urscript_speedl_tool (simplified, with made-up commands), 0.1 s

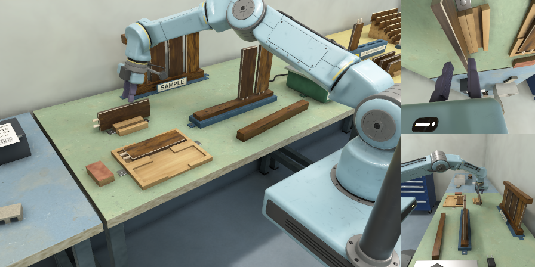R -210 495 985, -23 96 -17, 59 0 -80, 26. Base. Camera 592, 1 53 84, 100 -2 0

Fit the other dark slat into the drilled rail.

speedl(in_tool([0.027, -0.005, 0.091, 0.00, 0.00, 0.00]), a=5)
rq_move(162)
set_base([0.000, 0.000, 0.00])
